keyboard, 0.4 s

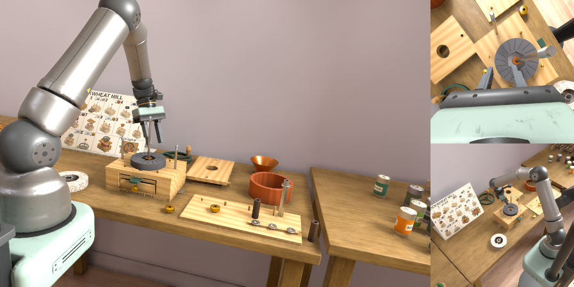R -186 340 1058, 30 91 -28, -67 0 -74, 40. Base. Camera 499, 3 30 95, 99 -10 0

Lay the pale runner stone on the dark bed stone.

> a69 f19 w49 e1 x3
